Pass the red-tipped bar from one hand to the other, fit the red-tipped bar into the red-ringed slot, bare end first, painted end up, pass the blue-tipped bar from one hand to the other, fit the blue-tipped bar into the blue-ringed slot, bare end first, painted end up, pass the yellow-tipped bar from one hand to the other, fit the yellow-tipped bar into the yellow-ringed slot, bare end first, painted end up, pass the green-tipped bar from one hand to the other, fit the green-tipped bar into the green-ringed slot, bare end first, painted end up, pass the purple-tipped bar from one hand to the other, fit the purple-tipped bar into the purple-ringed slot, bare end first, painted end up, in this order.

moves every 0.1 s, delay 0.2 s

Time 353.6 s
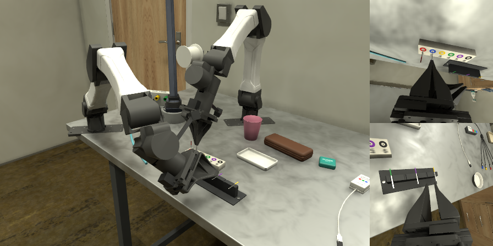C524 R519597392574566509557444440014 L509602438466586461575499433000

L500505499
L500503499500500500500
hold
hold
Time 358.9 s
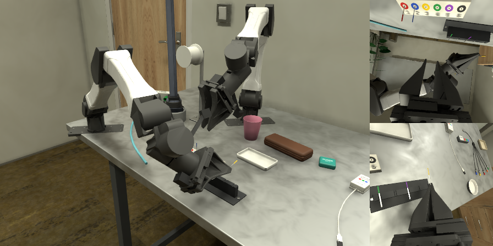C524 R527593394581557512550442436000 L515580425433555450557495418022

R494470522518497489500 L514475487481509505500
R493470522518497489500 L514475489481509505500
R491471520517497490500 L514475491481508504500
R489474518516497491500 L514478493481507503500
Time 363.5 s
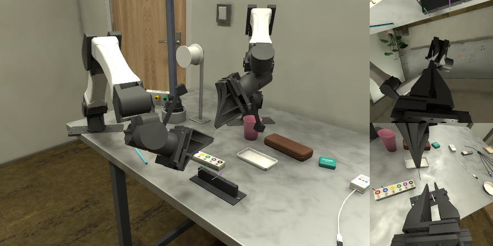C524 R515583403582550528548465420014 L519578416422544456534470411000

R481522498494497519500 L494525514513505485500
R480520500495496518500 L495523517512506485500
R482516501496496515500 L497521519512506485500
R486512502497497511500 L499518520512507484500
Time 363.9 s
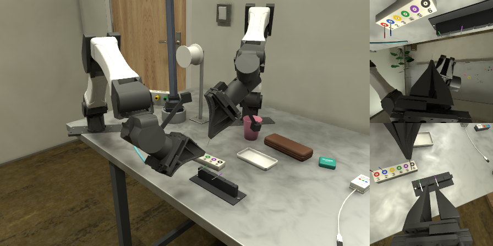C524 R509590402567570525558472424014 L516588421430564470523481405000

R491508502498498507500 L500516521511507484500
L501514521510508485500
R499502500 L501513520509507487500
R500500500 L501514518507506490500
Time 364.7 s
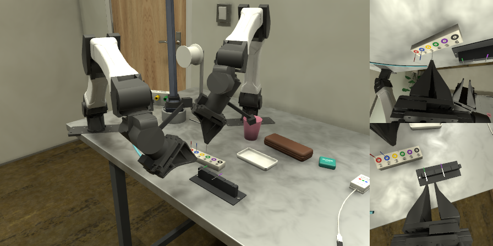C524 R506593403559577525563476426014 L515598434449586496506499400000

hold
hold
L500501499499499500500
hold
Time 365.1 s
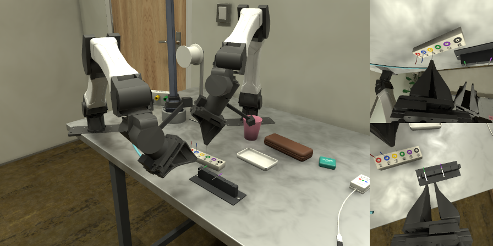C524 R506593403559577525563475426014 L515599434449586496506499400000

hold
L495502501500500501500
L491504503
L491504503
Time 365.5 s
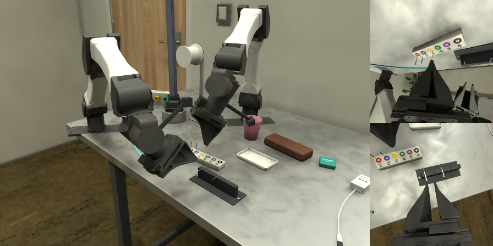C524 R506593403559577525563475426014 L515599435449586496506499400000

L494505501
L498505500
L500505499
hold
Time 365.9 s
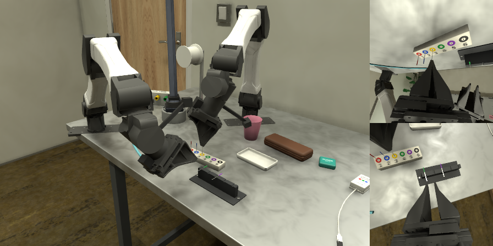C524 R506593403559577525563475426014 L512601435448585496506499400000

hold
L500502502501500500500
L500502504503500500500
hold
L500501505503499500500
L500501506
L500501506
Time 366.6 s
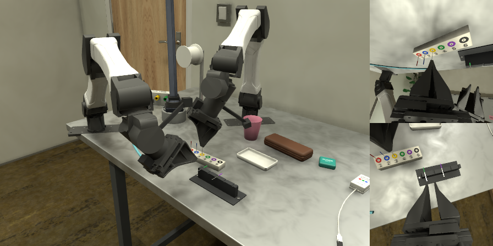C524 R506593403559577525563475426014 L512601435448585497506500400000

hold
hold
hold
L500503501500501500500
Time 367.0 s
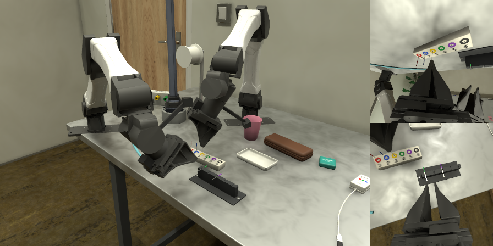C524 R506593403559577525563475426014 L512601436448586497506500400000

L499505498499502499500
L499507498
L500507498
L500504498499500500500
hold
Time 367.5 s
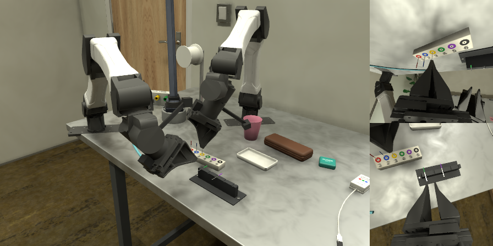C524 R506593403559577525563475426014 L512603436449586497505500400000

hold
L500500500500500500500
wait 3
L500500500500500500514
hold
hold
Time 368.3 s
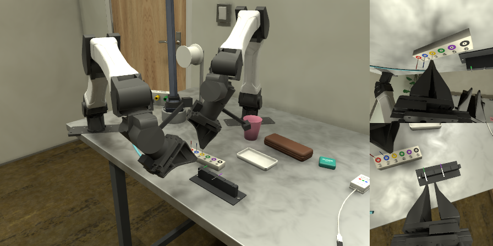C524 R506593403559577525563475426014 L512603436449586497505500400000

hold
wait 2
L500496500
R499502501 L501491500499500500500
R499503502 L502486499499499500500
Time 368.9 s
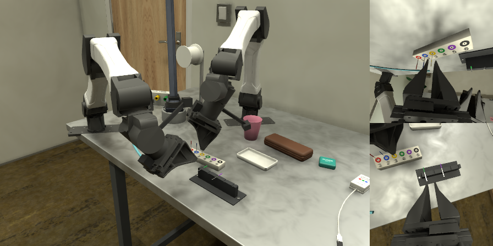C524 R506593403559577525563475426014 L512603436449586497505500400014

R500504502500500502500 L503483499500496499500
R501505502499499505500 L504482498500492499500
R501506502498497508500 L506483498501487499500
R501510504497496511500 L508485497501483500500
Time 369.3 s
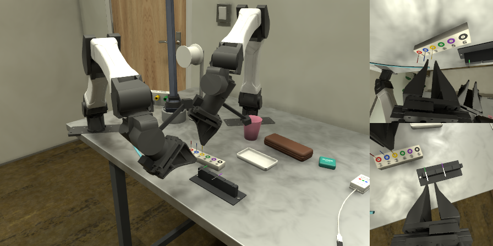C524 R506594404557578525564477427014 L513597435449586494510499400014

R501512506496495514500 L508487497501481500500
R500511506497495512500 L507488496500479501500
R499508504498496509500 L506488496500478502500
R499505503499498505500 L506487496500478503500
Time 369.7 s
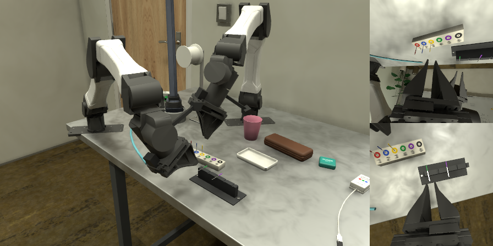C524 R506597405544587524571484431014 L516592434452586484532500405014

L506487496500479503500
R500501500 L506487496500479503500
R500500500 L505487495500479504500
R499500499 L505487495500479505500
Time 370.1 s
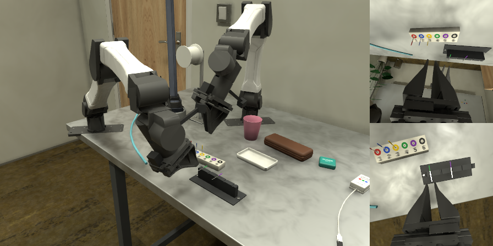C524 R507598406540588524572486432014 L518587433455584471557502418014

L505488495500479506500
L505488496500480506500
L504488496499482506500
L503490496499486505500
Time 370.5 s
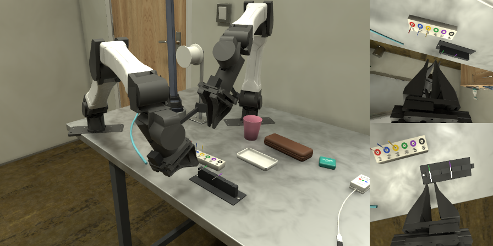C524 R506598406540588524572486432014 L520583432458582461574507433014

L502493497499490504500
L501496498500494502500
hold
hold
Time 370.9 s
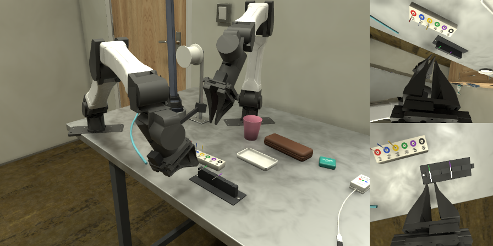C524 R506598406540588524572486432014 L521580431460579454583511446014

hold
R502506501
R505512502
R506517502
R505519502
